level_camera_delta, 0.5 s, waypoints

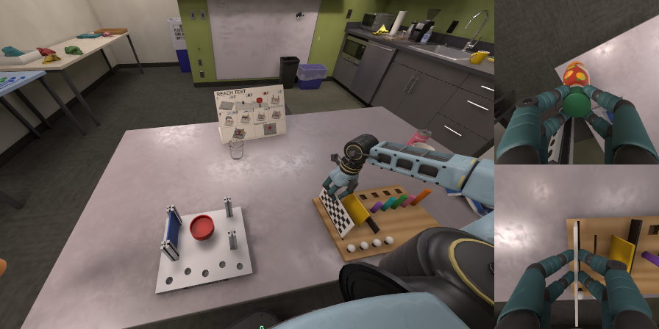R 326 542 391, 0 100 0, 99 0 16, 0, tips 18 -8 130, 19 7 131, -19 7 131, -19 -8 130. L -613 279 109, 0 100 0, 28 0 96, 16, tips 19 16 130, 19 -16 130, -19 -13 130, -19 12 130. Base. Camera 1426, 0 71 71, 100 0 0

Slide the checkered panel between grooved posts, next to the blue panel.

R393430491499541501500t500514493i500477487m500478487r500521488 L500498500500500500485t499475487i506536475m507528483r507471483 B500500500
